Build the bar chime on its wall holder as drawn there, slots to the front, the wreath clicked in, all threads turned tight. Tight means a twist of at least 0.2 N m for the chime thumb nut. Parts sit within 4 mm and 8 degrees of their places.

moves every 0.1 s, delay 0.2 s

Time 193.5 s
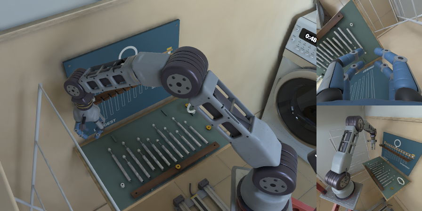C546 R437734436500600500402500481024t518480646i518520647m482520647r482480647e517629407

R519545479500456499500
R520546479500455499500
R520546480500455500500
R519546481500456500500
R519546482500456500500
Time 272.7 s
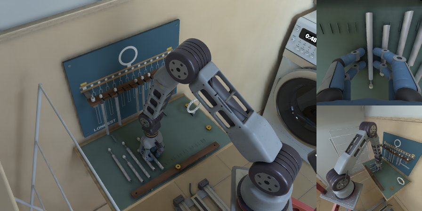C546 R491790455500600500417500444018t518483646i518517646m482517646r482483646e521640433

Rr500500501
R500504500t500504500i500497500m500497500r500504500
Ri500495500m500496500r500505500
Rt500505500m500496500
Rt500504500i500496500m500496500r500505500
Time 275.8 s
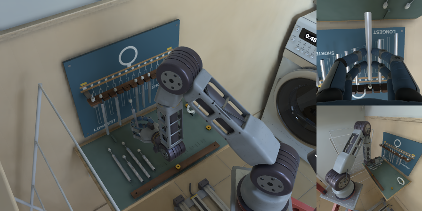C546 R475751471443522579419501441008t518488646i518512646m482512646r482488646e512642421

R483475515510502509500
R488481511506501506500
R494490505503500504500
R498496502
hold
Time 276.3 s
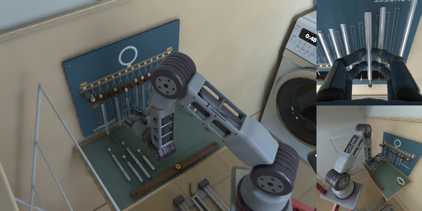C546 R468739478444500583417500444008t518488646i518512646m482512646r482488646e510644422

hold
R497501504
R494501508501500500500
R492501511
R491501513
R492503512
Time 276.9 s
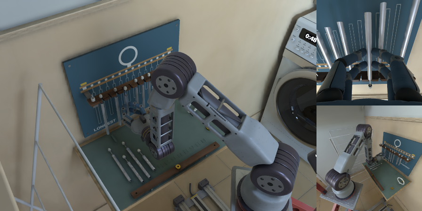C546 R465739480444499583417500444008t518488646i518512646m482512646r482488646e510646423

R494505510
R497506505
R499505502
hold
R500501500
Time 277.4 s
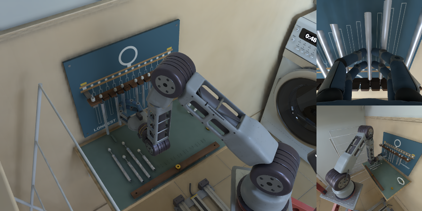C546 R463741485444499583417500444008t518488646i518512646m482512646r482488646e510648426

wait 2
R500501500t500502500i500496499m500496499r500504499
R501502499t500501500i500499500m500499500r500501500
R504502493t500499500i500501500m500501500r500499500
R509502487499500499500
R514505479493498496500t500499499i500501499m500501499r500499499
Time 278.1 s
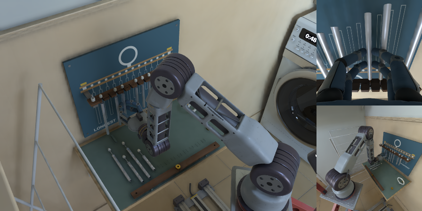C546 R464742483444499583417500444011t518487646i518513646m482513646r482487646e510649426

R517508475486497493500t500497500i500503500m500503500r500497500
R516512476480496491500r500496500
R513515480476496490500i500503501m500503501r500497501
R513517482474496490500t500498501
R513518481474497489500
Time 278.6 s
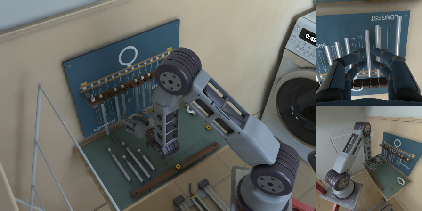C546 R471748472441528576420494440016t518484646i518516646m482516646r482484646e516636420

R512519481474497488500r500499500
R511520481474498488500
R512522483475498486500
R512523482476498485500
R511523482476498483500
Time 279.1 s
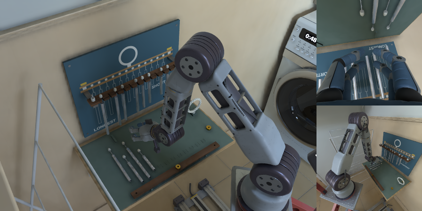C546 R478761460451573547420483442018t518483647i518517646m482517647r482483647e529624418

R510524482477498482500
R509525484479498480500
R509526485481498479500
R508526485483497478500
R508525486486497479500
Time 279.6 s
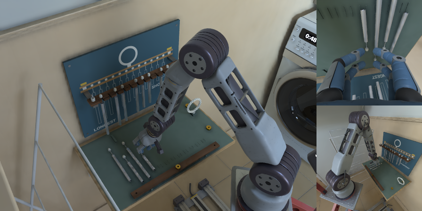C546 R484775450480597513417490446018t518483647i518517646m482517647r482483647e529626421

R506523490490498484500
R504519494494499490500
R502511497
hold
R500500500500500500500
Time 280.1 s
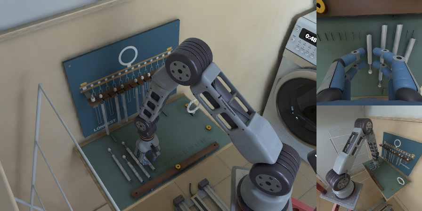C546 R487784446500600500417500444018t518483647i518517646m482517647r482483647e520635425

hold
hold
hold
hold
hold
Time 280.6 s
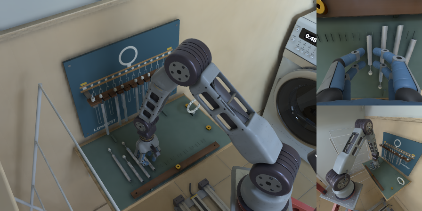C546 R487784446500600500417500444018t518483647i518517646m482517647r482483647e520635425

hold
hold
hold
hold
hold
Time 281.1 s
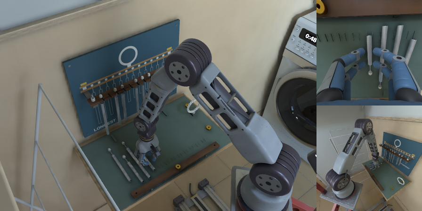C546 R487784446500600500417500444018t518483647i518517646m482517647r482483647e520635425

R500504500
R500508500
R500512500
R500512500
R500511500
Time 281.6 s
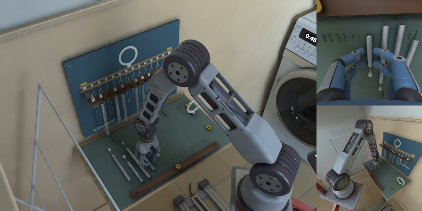C546 R487787446500600500417500444018t518483647i518517646m482517647r482483647e519637426

R500507501
R500504501
hold
Ri500501500
Rm500501500
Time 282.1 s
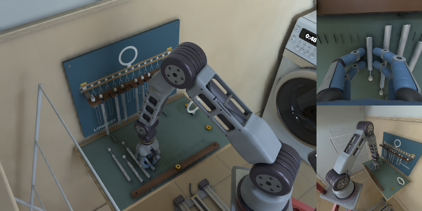C546 R487790446500600500417500444018t519483647i518517646m482517647r482483646e518639427

hold
hold
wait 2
Rt500503500i500497500m500497500r500503500
R500504500t500504500i500496500m500496500r500504500
Rt500505500m500496500r500504500
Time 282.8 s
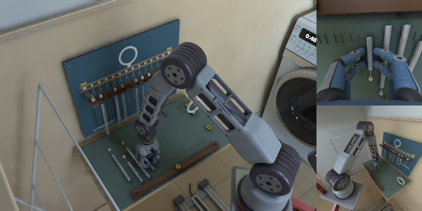C546 R487790446500600500417500444018t519483646i518517646m482517646r482483646e518639427

Rt500504500i500496500m500496500r500504500
Rt500504500i500501500m500496500r500504500
Rt500504500m500496500r500499500
Rt500502499i500497499m500497499r500503499
Rt500504498i500490497m500492497r500508497
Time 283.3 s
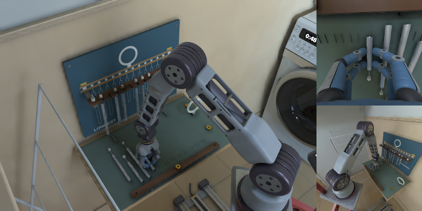C546 R487789446500600500417500444011t519488647i518515646m482513647r482487647e518639427

Rt500505497i500489496m500491496r500510496
R500503499t500505498i500491497m500492497
R500496499
R501487501
R504476511503501504500
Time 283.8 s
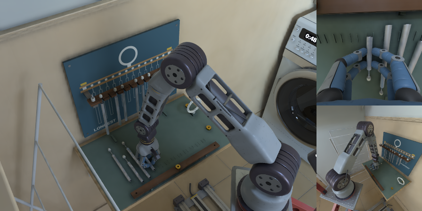C546 R487790446500600500417500444008t519489646i518513646m482512646r482487646e518639426

R507470522507501510500
R511471530512500515500
R514476535516498519500
R515478536519497520500
R516478537520498520500
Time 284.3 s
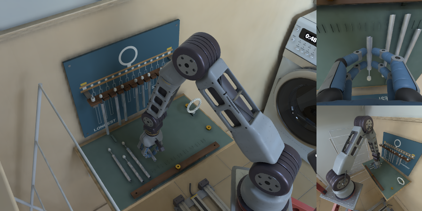C546 R490777456484598513418494444008t519489646i518513646m482512646r482487646e531627427

R516479538521499519500
R516480537522499519500
R517479536523499518500
R519478536523500517500
R519478535523501516500
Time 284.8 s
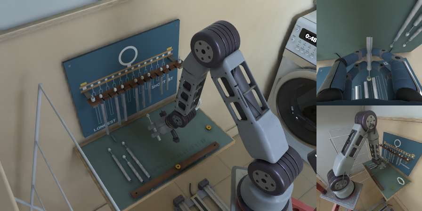C546 R498765477451575545423488437008t519489646i518513646m482512646r482487646e542626436

R520477534524502516500
R522474533524503516500
R525471531524504515500
R527467530522506513500
R526465530519506510500
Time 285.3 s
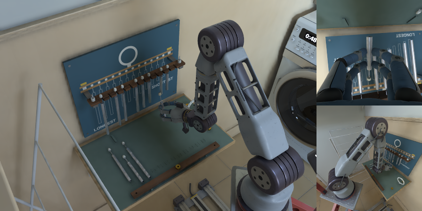C546 R508751495437534570424493435008t519489646i518513646m482512646r482487646e549636452

R523464531515506508500
R518466531512506506500
R512474525508505504500
R507484517505503502500
R503493508
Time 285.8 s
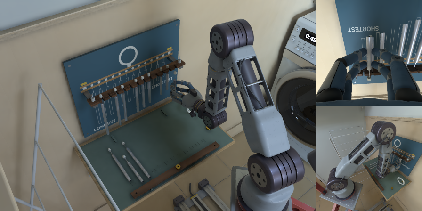C546 R520732512442503582418499442008t519489646i518513646m482512646r482487646e559635456

hold
hold
R500500500
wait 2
R497500504501500499500
R494501508502500498500
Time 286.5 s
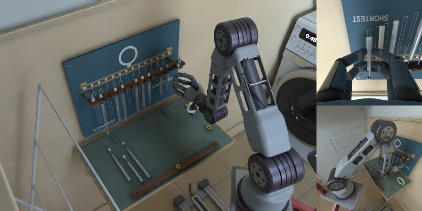C546 R522729515444500583417500444008t519489646i518513646m482512646r482487646e560634456

R492501511
R491501512501500499500
R492503511500500499500
R494504510
R497505506
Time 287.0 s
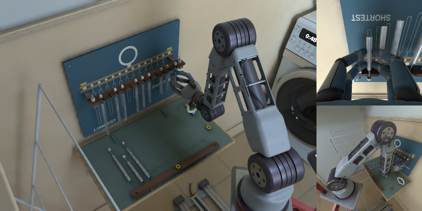C546 R518730520444500583417503444008t519489646i518513646m482512646r482487646e558636457

R498506502
hold
Rm500492497r500508497
hold
hold
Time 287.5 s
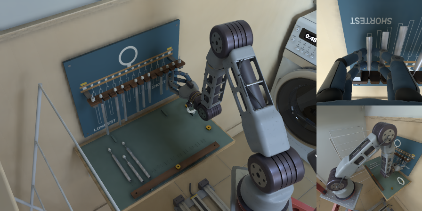C546 R517732522444500583417503444008t519489646i518513646m482512646r482487646e557638458

R500501500t500503499i500496499m500496499r500504499
R501501499t500501500i500499500m500499500r500501500
R504501494t500499500i500501500m500501500r500499500
R507502488
R505505480497499499500t500499500i500501500m500501500r500499500
R500510473493498497500t500496500i500503500m500504500r500497500
R489516468486497494500t500496500m500504500r500497500
